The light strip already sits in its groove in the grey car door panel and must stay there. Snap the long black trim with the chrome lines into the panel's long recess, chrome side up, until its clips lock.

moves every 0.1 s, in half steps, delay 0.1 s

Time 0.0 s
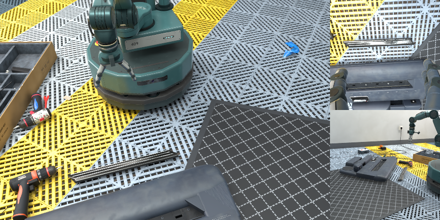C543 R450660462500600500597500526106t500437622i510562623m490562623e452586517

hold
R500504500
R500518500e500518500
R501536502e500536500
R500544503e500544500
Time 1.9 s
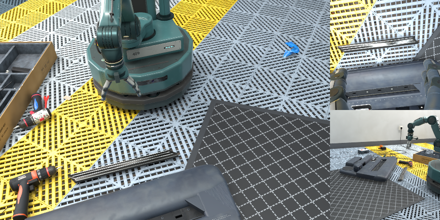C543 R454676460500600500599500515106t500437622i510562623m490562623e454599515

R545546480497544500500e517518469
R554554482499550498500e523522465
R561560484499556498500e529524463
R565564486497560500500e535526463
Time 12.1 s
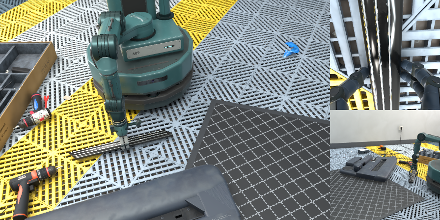C543 R442758477501600498526498403047t500468622i510530623m490530623e441644490

hold
hold
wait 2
R500484500t500492500i500509500m500509500
R500464500t500483500i500517500m500517500
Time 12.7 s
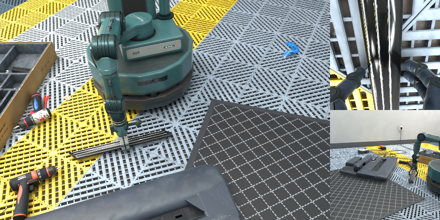C543 R442758477501600498526498403057t500464622i510535623m490535623e441645490

R500428500t500477500i500524500m500524500
R500398500t500482500i500517500m500517500
R500380500i500512499m500512499
R500374500t500494499
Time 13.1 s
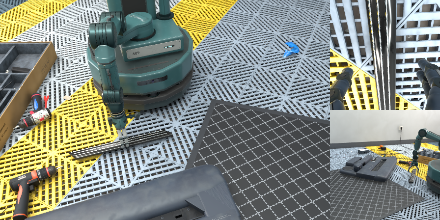C543 R442740477501600498526497403104t500440623i510559624m490559624e441625495

R500370500
R500374500
R501398502
R501428502
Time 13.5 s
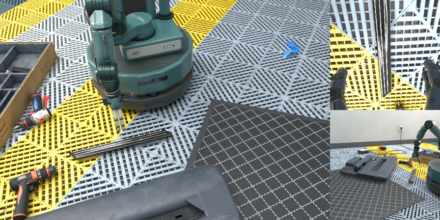C543 R442716477501600497526497403106t500436622i510563623m490563623e441609507

R500460500
hold
hold
hold
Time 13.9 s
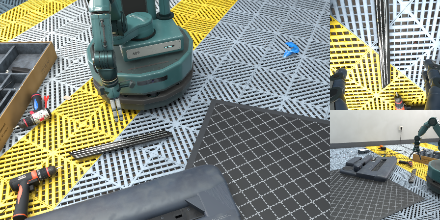C543 R442706477501600498526498403106t500436622i510563623m490563623e441604513

hold
R505498496e497504502
R516498488498502501500e505508496
R529500475498504504500e520508487
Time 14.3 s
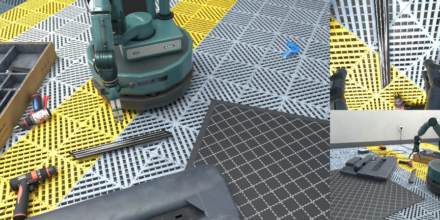C543 R442706477500600498526498403106t500436622i510563623m490563623e441604513

R547500462498504507500e534512479
R564500452494506509500e546516475
R583500447490508510500e559520472
R600500444486510511500e571524474
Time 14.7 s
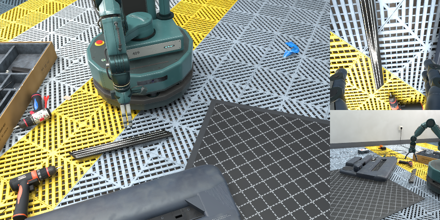C543 R456707466494600494521496402106t500436622i510563623m490563623e451608508

R616498442480512510500e578524481
R633496444476514508500e588528483
R645492453471514505500e592530493
R652490462467514500500e593534500
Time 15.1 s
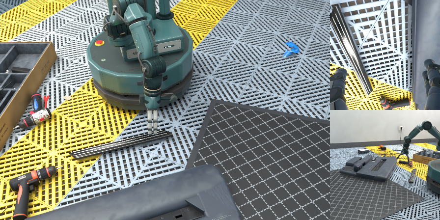C543 R480706455486597482513484402106t500436622i510563623m490563623e464612504

R656488474466514495500e590532509
R652486488466514491500e587532515
R643484499468512487500e579526521
R626484507471510485500e565524523
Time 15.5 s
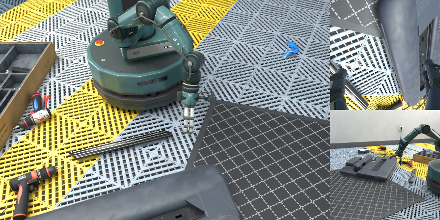C543 R517703451488590458501458409106t500436622i510563623m490563623e488621507

R605486513477508483500e551524521
R578486513482506486500
R551490511487504490500
R524496505
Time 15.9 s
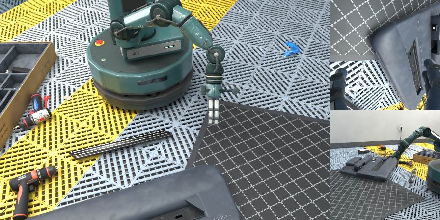C543 R534701453493585447493447416106t500436622i510563623m490563623e496624511

hold
R500498500
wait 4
R496498501
hold
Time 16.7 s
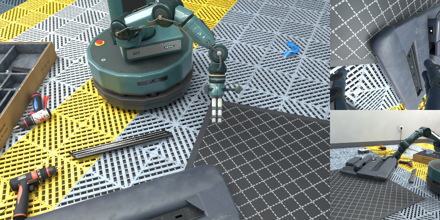C543 R536701453494584446491446417106t500436622i510563623m490563623e497624511

hold
hold
R499518496488502501500t500509500i500491500m500491500
R496540491478506504500t500510502i500496501m500496501
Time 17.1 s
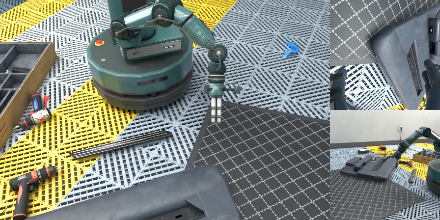C543 R535702453493582443491443418106t500438622i510560623m490560623e498626512

R495564486466508505500t500517504i500487503m500488503
R494580482455510507500t500503500i500496500m500496500
R495590481449510509500i500498499m500498499
R495592481449510509500i500501498m500501498
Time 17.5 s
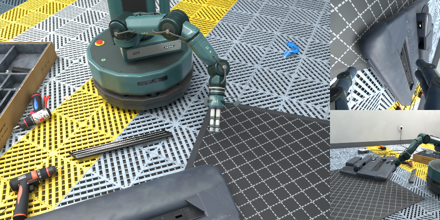C543 R534718448484561423490421440090t500448624i510552624m490552624e504646513

R495590481449510509500t500500499m500501499
R494584479452510509500t500515501i500488501m500488501
R494574482466506505500t500501500i500499500m500499500
R492562483484502502500t500510500i500492501m500492501
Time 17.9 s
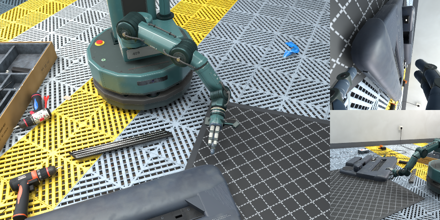C543 R533736444476533409492406468078t500454624i510547624m490547624e511675514

R493544485t500493498i500505499m500504499
R497528490i500504499
R499514496t500493499
hold
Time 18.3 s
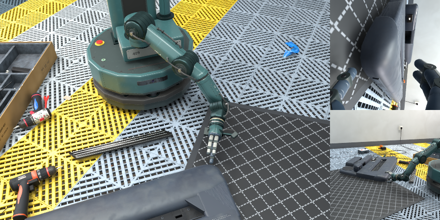C543 R532743441475531408492405470086t500449622i510550623m490550624e512683513

hold
hold
R497500492
R495504486
R494506479
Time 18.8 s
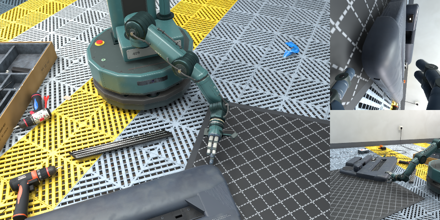C543 R532743440475531408492405470089t500447622i510551623m490551623e512684513

R492508473
R491506472
R492502473
R493500475
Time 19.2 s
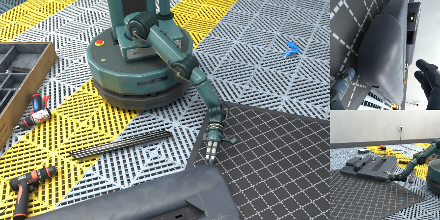C543 R530745435475531408492405470089t500447622i510551623m490551623e511687511

R493498475
R495498481
R498498487
R497498492
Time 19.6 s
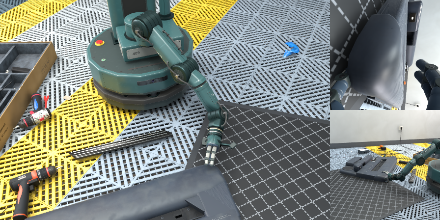C543 R529745430476531408492405470090t500446622i510551623m490551623e511689510

hold
Rt500503501
hold
Rt500504501i500496500m500496500
Rt500502500i500495500m500495500
Rt500501500i500495500
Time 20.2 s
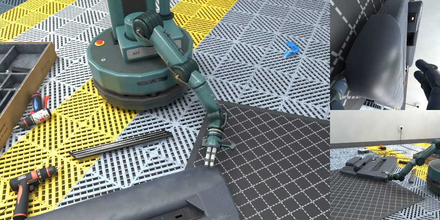C543 R529746429476531408492405470087t500447622i510548623m490548623e511689510

Ri500495500m500495500
Ri500495500m500495500
Ri500495500m500495500
Ri500495500m500495500
Ri500495500m500495500
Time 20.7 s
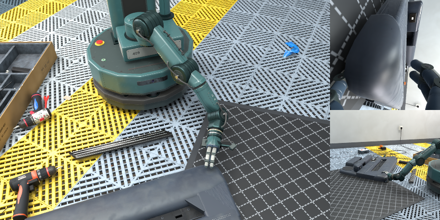C543 R529746429476531408492405470082t500446622i510542623m490542623e511689510

Ri500495500m500495500
R500496500i500495500m500495500
Ri500495500m500495500
Ri500495500m500495500
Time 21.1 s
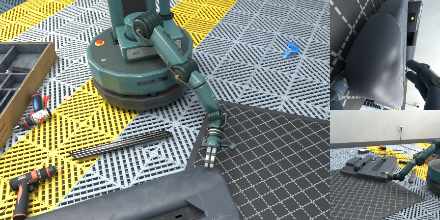C543 R529746429476531408492405470077t500445622i510537623m490536623e511689510

Ri500495500m500495500
Ri500495500m500495500
Ri500495500m500495500
Ri500495500m500495500
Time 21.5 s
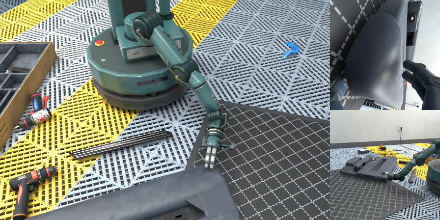C543 R529746429476531408492405470072t500445621i510532623m490532623e511689510

Ri500495500m500495500
Ri500495500m500495500
Ri500495500m500495500
Ri500495500m500495500
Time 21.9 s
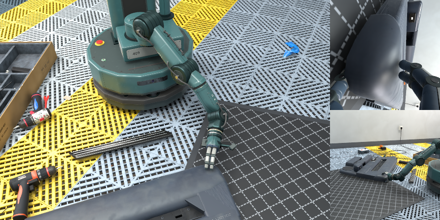C543 R529745429476531408492405470066t500445621i510526623m490525623e511689510

Ri500495500m500495500
Ri500495500m500495500
Ri500498500m500495500
Ri500501500m500495500
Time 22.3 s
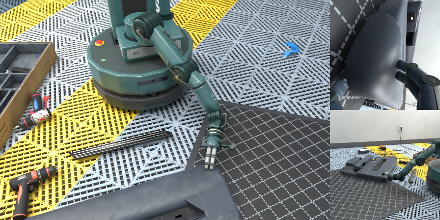C543 R529745429476530408492405471061t500445621i510521623m490520623e511689510

Rt500516502i500495499m500495499
Rt500532500i500484495m500485495
Rt500545494i500474490m500476489
Rt500548491i500471487m500472486
hold
